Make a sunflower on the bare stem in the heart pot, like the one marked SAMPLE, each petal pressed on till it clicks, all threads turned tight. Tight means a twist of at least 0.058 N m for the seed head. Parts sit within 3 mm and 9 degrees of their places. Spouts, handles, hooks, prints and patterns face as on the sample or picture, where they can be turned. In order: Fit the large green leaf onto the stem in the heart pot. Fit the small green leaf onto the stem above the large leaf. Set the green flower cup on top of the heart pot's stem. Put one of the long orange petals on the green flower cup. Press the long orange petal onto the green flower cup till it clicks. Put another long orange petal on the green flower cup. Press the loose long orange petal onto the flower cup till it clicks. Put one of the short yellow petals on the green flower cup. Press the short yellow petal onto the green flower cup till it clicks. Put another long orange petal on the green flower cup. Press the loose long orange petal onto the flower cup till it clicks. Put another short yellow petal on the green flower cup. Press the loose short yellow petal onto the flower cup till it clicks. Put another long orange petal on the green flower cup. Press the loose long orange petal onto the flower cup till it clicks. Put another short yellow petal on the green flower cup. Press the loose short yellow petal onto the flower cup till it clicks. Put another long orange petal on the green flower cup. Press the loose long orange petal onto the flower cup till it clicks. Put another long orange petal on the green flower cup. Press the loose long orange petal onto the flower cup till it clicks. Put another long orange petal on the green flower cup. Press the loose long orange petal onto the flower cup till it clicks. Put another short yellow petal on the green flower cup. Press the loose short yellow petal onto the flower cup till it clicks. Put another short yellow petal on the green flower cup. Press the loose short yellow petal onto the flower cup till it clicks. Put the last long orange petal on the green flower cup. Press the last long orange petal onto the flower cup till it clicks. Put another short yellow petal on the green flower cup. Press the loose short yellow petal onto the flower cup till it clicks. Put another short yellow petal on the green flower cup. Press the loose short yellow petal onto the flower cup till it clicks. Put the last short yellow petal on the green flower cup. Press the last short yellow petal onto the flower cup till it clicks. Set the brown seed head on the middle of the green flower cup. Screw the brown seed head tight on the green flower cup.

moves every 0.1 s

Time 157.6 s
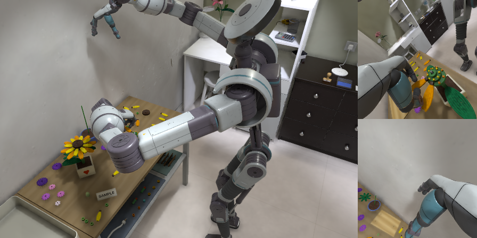C540 R402663618499600500405499531119t521486652i530630654m506630655e518654666 L428773548494599509433503426010t524464633i526422636m509446588e453694427

Lt500499500
Lt501500500i500501500
Lt500501500i500499500
hold
Lt500502500i500498500
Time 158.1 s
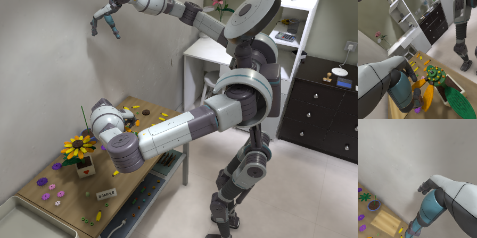C540 R402663618499600500405499531119t521486652i530630654m506630655e518654666 L428773548494599509433503426011t524465633i526421636m509446588e453694427

Lt500502500i500498500
Lt500504500i500496500
Lt500503500i499495500m500500502
Lt500501500m500500503
Lm500500504
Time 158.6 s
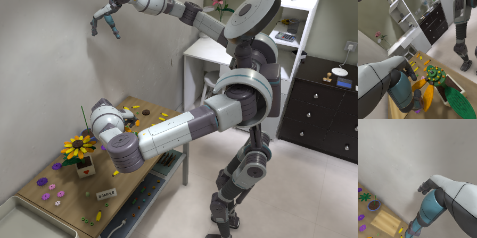C540 R402663618499600500405499531119t521486652i530630654m506630655e518654666 L428773548494599509433503426018t524469633i525415636m509446590e453694427

L500497500
L501492500e499492500
L500487500
L500485500
L501490500
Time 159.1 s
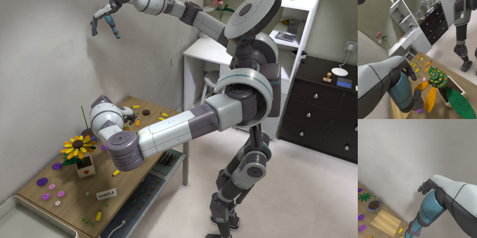C540 R402663618499600500405500531119t521486652i530630654m506630655e518654666 L428768548494599509433503426017t524468633i525415636m509446592e453691427

hold
hold
hold
hold
L500498497499500500500t500504500i500497499
L500498494498500501500t500507501i499494499
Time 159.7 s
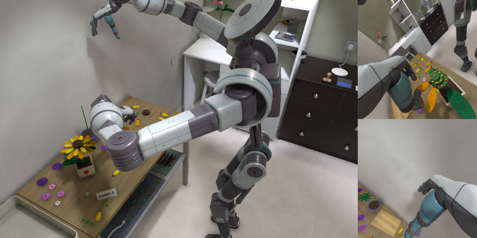C540 R402663618499600500405499531119t521486652i530630654m506630655e518654666 L428767548494599508433502426018t524469633i525414636m509446592e453690426

L500497492497500501500t500510504i499491503
L500498491496500500500t496510510i498491509
L500497490496500500500t498508511i498492511
L501498491496500500500t496504507i498496507
L500498494t499501502i499498503
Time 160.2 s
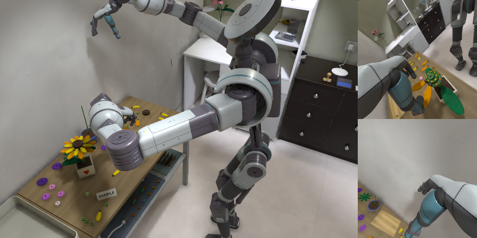C540 R402663618499600500405499531119t521486652i530630654m506630655e518654666 L428766543493600502433497426038t521482644i522401646m509446592e453687425

Lt499500501
L500500500t501501501
Lt502501501
L500499497498500501500t502501500
L500498492497500501500
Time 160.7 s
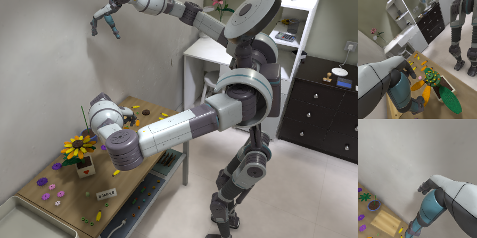C540 R402663618499600500405499531119t521486652i530630654m506630655e518654666 L428766542493600500433495426039t522483645i522401647m509446592e453687425

L501497490497501500500
L501498490496501500500e500492498
L500498491496500500500
L499497491496500501500
L500499491496500500500
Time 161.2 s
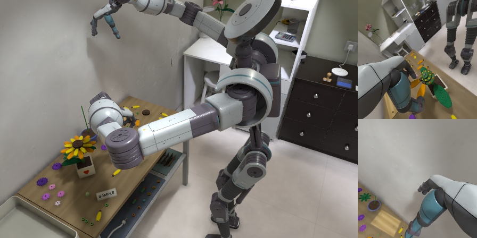C540 R402663618499600500405499531119t521486652i530630654m506630655e518654666 L428764536492599494432490427040t522483645i522401647m509446592e453684423

L500501492497500500500
L500506495498500500500
L500510498
L501511500
L501510501
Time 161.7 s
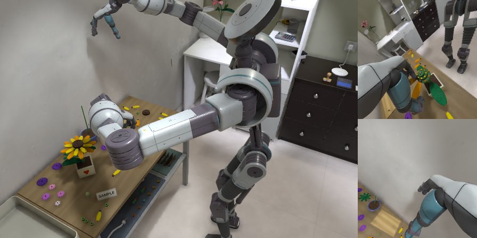C540 R402663618499600500405499531119t521486652i530630654m506630655e518654666 L428767534492599491432488428039t522483645i522402646m509446592e453685423

L501509501
L501510501
L500509500i500496501
Li499494502
Li499493502
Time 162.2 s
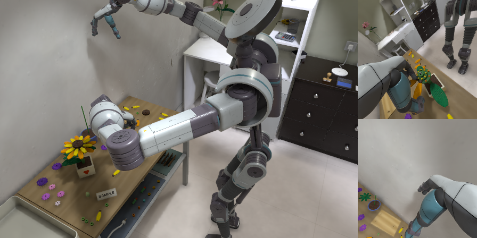C540 R402663618499600500405499531119t521486652i530630654m506630655e518654666 L429769535493599492432489427037t522483645i523406645m509446592e454686423

Li499492503
Li499491503
L500504499i498490503
L500498499i498489503e499493500
L500488500i498489503e499488499
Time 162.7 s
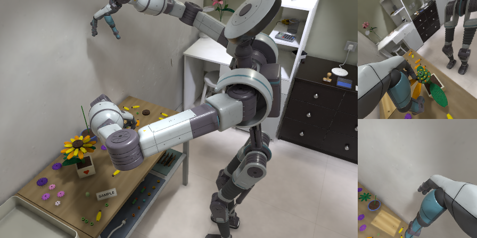C540 R402663617499600500405500531119t521486652i530630654m506630655e518654666 L429767534493599492432489427041t522483645i522399647m509446592e453685423

L500479501i499491502
L500478501i500501499
L501485500i501506498
L500493499i501506498
hold
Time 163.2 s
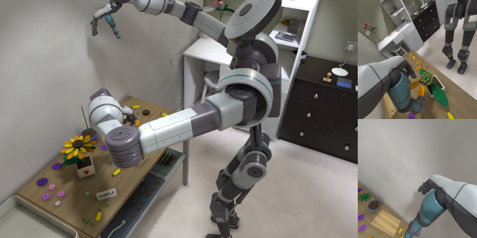C540 R402663618499600500405499531119t521486652i530630654m506630655e518654666 L429759535491599491432488428040t522483645i522400646m509446592e454681422

L499501500
Li500501500
hold
hold
L502499504t500498497i501502497
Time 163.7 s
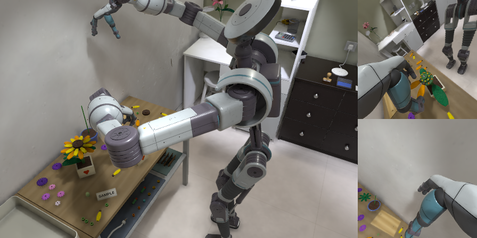C540 R402663618499600500405499531119t521486652i530630654m506630655e518654666 L429759535492599491432488428039t522483645i522401646m509446592e453681422

L505499510t501495491i502505491
L509502520501499500500t502492489i503508490
L513507530501498499500t501491492i502509493e492503519
L517513539501498499500t501490496i502510497e489505527
L519516545502498499500t500492499i500506499e488508532
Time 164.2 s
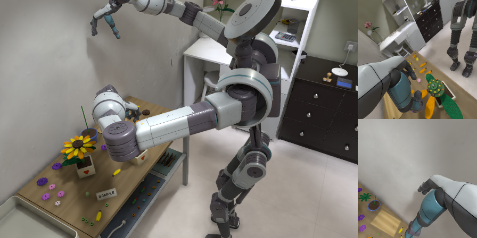C540 R402663618499600500405499531119t521486652i530630654m506630655e518654666 L435763549493599492434489426020t524471634i525414635m509446592e450682431

L521519547502498499500t500494499i500505499e489513534
L520519547502498499500t500498500i500501500e490514536
L520520547502498499500t501502499i501507499m500500499e492514537
L521522547502498498500t500503500i500501500m500500501e493516538
L521522546503498499500t500499500e495517538
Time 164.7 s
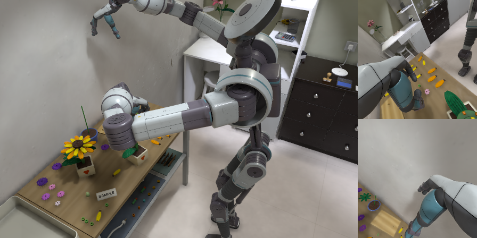C540 R402663618499600500405499531119t521486652i530630654m506630655e518654666 L446773574496600494436493423016t524469633i526419635m509446593e445689451

L521524546503498499500t500496499i500503499m500500499e497518537
L520524546503498499500t501490497i502510497m500500496e498517539
L520525546502498499500t500499500i500499500m499500500
L520526545502498500500m500500502
L520526544503498500500e504520539
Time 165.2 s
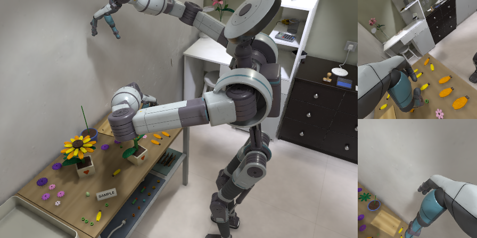C540 R402663618499600500405499531119t521486652i530630654m506630655e518654666 L457787599499600497439497421012t524465633i526419634m508446593e444699472

L520527543503498499500e506520539
L519529543503498499500e508522539
L518532541502498499500e510524538
L517533539502498500500e512525536
L514531532502498500500e513523529
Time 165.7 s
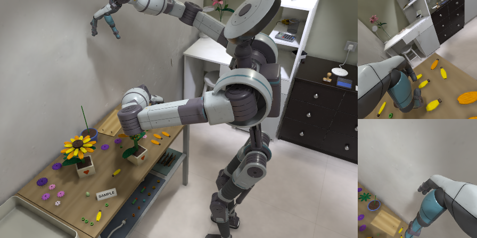C540 R402663618499600500405500531119t521486652i530630654m506630655e518654666 L467803621501600500442500419013t524466633i526418635m509446593e449711493

L510529523502498500500e513521522
L505522513e509515512
L503515505502499500500e505511505
L501508501
hold
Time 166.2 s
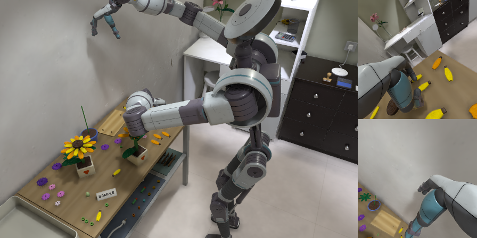C540 R402663618499600500405499531119t521486652i530630654m506630655e518654666 L470811626502600502443503418013t524466633i526418635m509446593e453718500

hold
hold
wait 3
L500503500500498500500
L500508501500496500500
L501514502500493500500
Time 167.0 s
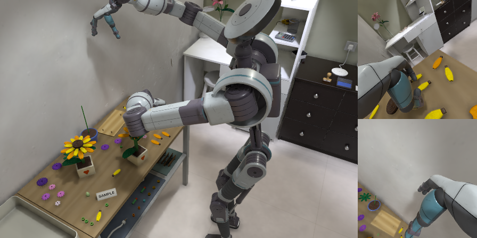C540 R402663618499600500405499531119t521486652i530630654m506630655e518654666 L469813626501600502446503416013t524466633i526418635m509446593e453719500

L501518504500491500500
L501518503500493500500
L501515501500496500500
L500512500
L500509500e502502502
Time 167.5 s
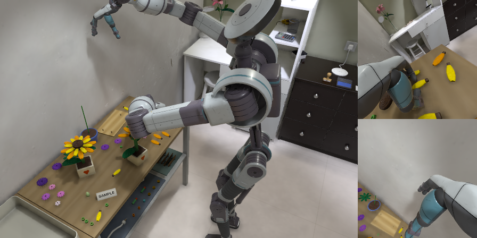C540 R402663618499600500405499531119t521486652i530630654m506630655e518654666 L470821627502600502455503411013t524466633i526418634m509446593e455723501

L500507499
Li500500501
L500505499499500501500
hold
hold
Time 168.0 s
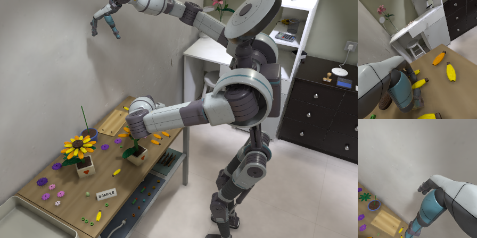C540 R402663617499600500405500531119t521486652i530630654m506630655e518654666 L470821627502600503455504411013t524466633i526418634m509446593e455722501

L499504499t500498500
L499503499t500495500i500504501
hold
hold
Li501505500
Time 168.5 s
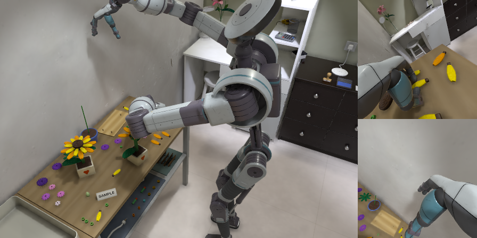C540 R402663618499600500405499531119t521486652i530630654m506630655e518654666 L470821628502600503455504411008t524461633i526420636m509446593e455722501

Li501505500
Lt500499500i501505500
Lt500502500i500500499m500500499
L500501500i500499500m500500497
L500497500t500502500m500500496
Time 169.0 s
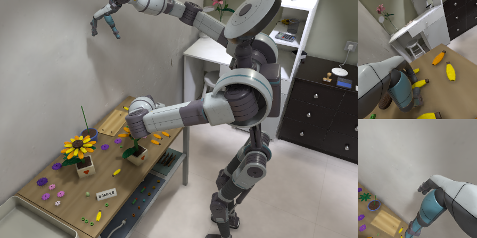C540 R402663618499600500405500531119t521486652i530630654m506630655e518654666 L470821627501600502455503411008t524463633i527423635m509446591e455722501

L500491500t500499500i500501500
L500486500i500502500m500500498
L500482500
L500481500
L499484500
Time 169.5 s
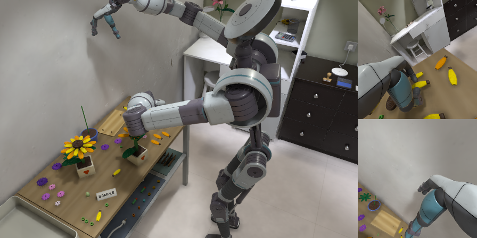C540 R402663618499600500405499531119t521486652i530630654m506630655e518654666 L470813627501600502455502411007t524462633i527424635m509446588e453718500

L501490500e496491499
L501496500
hold
hold
Lm500500499
L500500500
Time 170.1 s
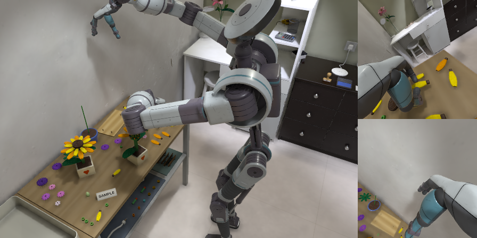C540 R402663618499600500405499531119t521486652i530630654m506630655e518654666 L470811627501600502455502411007t524462633i527424635m509445588e452715500

L499496498500499500500
L497491493i500502499
L492484485500498500500
L488479476500497500500t500499500
L484473467501496500500e487477463
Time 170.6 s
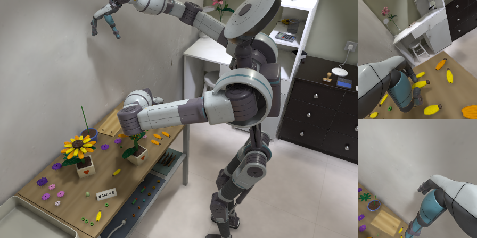C540 R402663618499600500405499531119t521486652i530630654m506630655e518654666 L466803620500600502458502409006t524462633i527425635m509446588e449710492

L481470461501496500500e488474457
L479469458500496500500e490475454
L479471457500496500500e493478453
L479472456500496499500e496479452
L478471456500496499500
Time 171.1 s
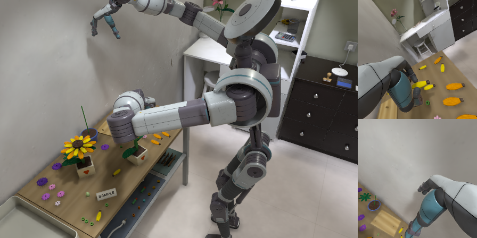C540 R402663618499600500405499531119t521486652i530630654m506630655e518654666 L455787597499600504465503406006t524462633i527425635m509446588e444697468

L478471456499496500500
L479473456499495500500e504481454
L478474456500495500500e506481454
L477474455500496500500e509482454
L478476454500496500500e511485455
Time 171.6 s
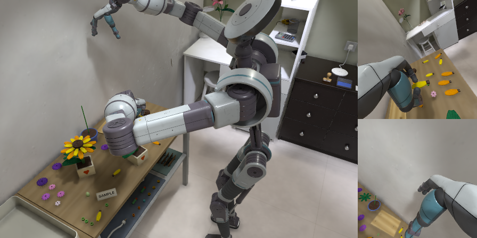C540 R402663618499600500405499531119t521486652i530630654m506630655e518654666 L443773573498600504473503404006t524462633i527425635m509446588e447687442

L478476454500496500500e513486456
L478478454499495500500e515488457
L477478454499495500500e517489459
L477482454500496500500e518491461
L478487455500496500500e518494465
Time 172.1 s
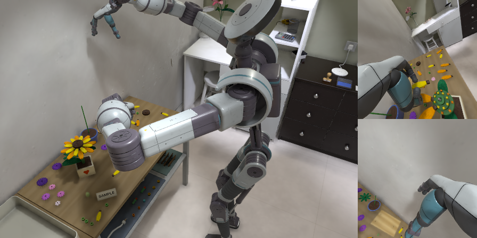C540 R402663618499600500405499531119t521486652i530630654m506630655e518654666 L431762549497600505481504402006t524462633i527425635m509446588e455681419

L482497463499497500500e515498473
L486504473499498500500e511501482
L492512485499498500500e506504492
L497513495e502504498
L499508501e499502501
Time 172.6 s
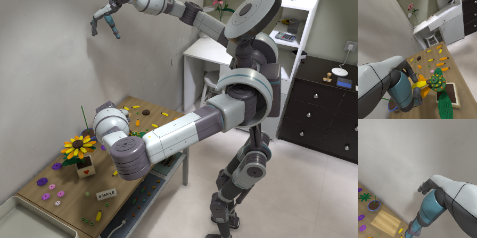C540 R402663618499600500405499531119t521486652i530630654m506630655e518654666 L426765539496600504485503401006t524462633i527425635m509446588e460682410

L500505502e498502502
L500503502e499501502
L499501502e499500501
Le500500501
hold
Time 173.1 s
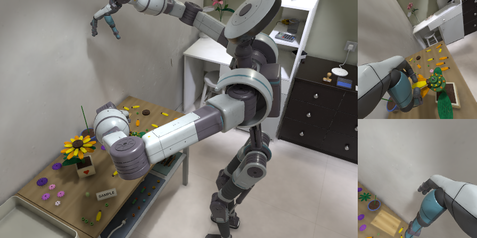C540 R402663618500600500405500531119t521486652i530630654m506630655e518654666 L426767539497600503485503401006t524462633i527425635m509446588e460683411

hold
hold
L501502500
hold
hold
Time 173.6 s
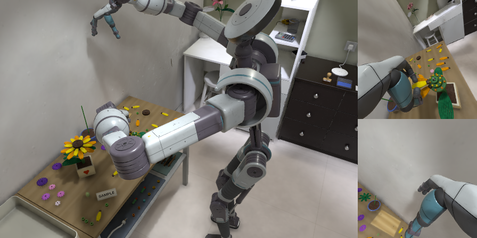C540 R402663618499600500405499531119t521486652i530630654m506630655e518654666 L426766540496600503485503401006t524462633i527425635m509446588e460683411

Lt500498499i500501500
hold
L500502501
L500503503500499500500
L500504503500498500500
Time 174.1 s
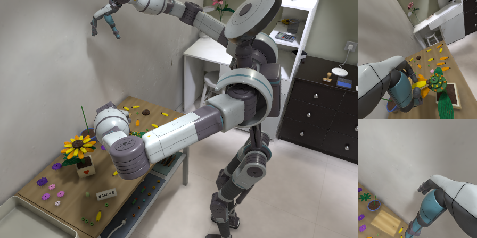C540 R402663618499600500405499531119t521486652i530630654m506630655e518654666 L426767540497600503486503401006t524461633i526424635m509446588e460683412

L499505503
L500505502
L500505501
L500504500
L500504500
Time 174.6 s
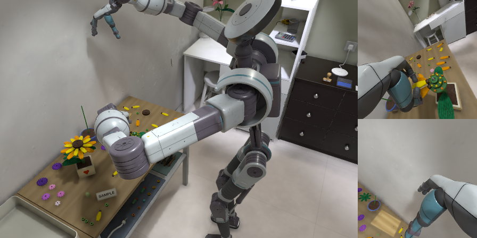C540 R402663618499600500405499531119t521486652i530630654m506630655e518654666 L426770541496600503486503401006t524461633i526424635m509446588e459684413

hold
hold
L500500500
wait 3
L501500500
L501500500501499501500
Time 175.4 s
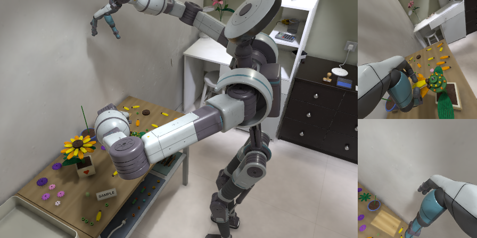C540 R402663618499600500405499531119t521486652i530630654m506630655e518654666 L426770541496600503486503401006t524461633i526424635m509446588e459684413

L501500500
L501500500501500502500
L501500500501501503500
hold
L501500499500500502500
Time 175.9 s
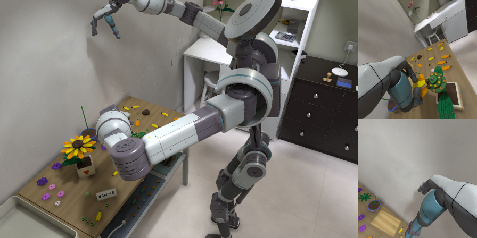C540 R402663618499600500405499531119t521486652i530630654m506630655e518654666 L426770541493600505486504401006t524461633i526424635m509446588e460684411

L500500500501500502500
L500500500501500502500
L500501500501500502500
L500500500501500502500
hold
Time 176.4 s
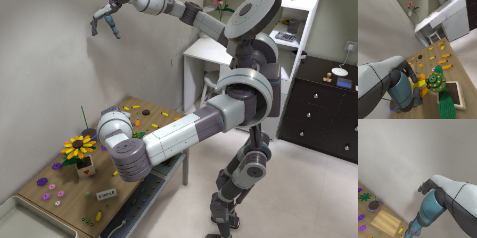C540 R402663618499600500405499531119t521486652i530630654m506630655e518654666 L426770541489599507486505401006t524461633i526425635m509446588e461684410

L500500500500500501500
hold
hold
L500500501
Le498496502
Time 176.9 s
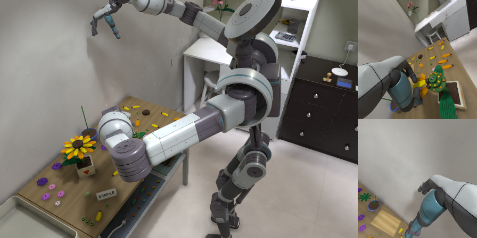C540 R402663618499600500405499531119t521486652i530630654m506630655e518654666 L426770541488599507486505401006t524461633i526425635m509446588e461684410

hold
hold
L501500500
hold
L501500501
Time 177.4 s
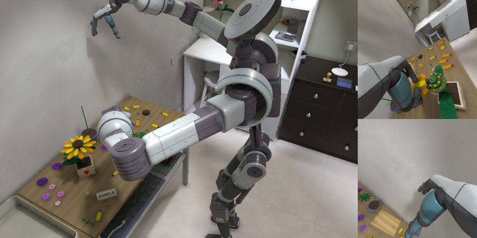C540 R402663618499600500405499531119t521486652i530630654m506630655e518654666 L426770541488599507486505401006t524461633i526425635m509446588e460683410

hold
L500500501
L499500500
hold
hold
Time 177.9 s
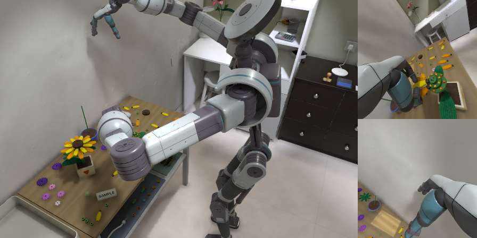C540 R402663618499600500405499531119t521486652i530630654m506630655e518654666 L426770542488599507486505401006t524461633i526425635m509446588e460683411

hold
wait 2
Lt500499500
Lt500499500i500501500
Lt500501500i500499500
hold
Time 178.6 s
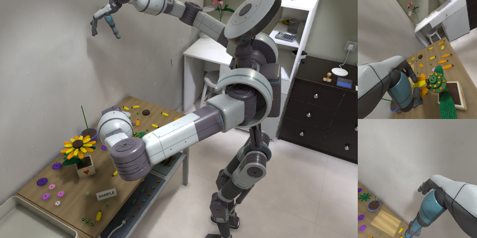C540 R402663618499600500405499531119t521486652i530630654m506630655e518654666 L426770542488599507486505401006t524462633i526424636m509446588e460683411

Lt500502500i500498500
Lt500502500i500498500
Lt500505500i499495500
Lt500503500i499495500m500500503
Lm500500504
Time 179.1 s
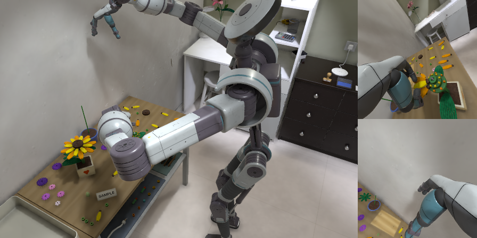C540 R402663618499600500405499531119t521486652i530630654m506630655e518654666 L426770542488599507486505401013t523466633i526419636m509446588e460683411

Lm500500504
L500498500t501500500
L500494500m500500502
L501489498499501499500
L504488495496503498500
